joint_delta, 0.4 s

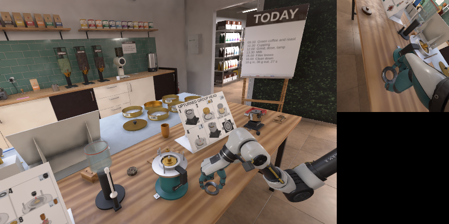R joints 40 13 110 6 -104 12, 562 -310 868, 0 0 -100, 98 -20 0, 34, tips 15 12 124, 15 79 126, 7 44 64, -10 41 57, -21 41 52. Torso joints 221. Base. Camera 773 120 1380, -14 -92 -37, -98 18 -7

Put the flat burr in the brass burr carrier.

R675417356389466475485t501512499i501489498m500501499r500502499l500500500 B500500500
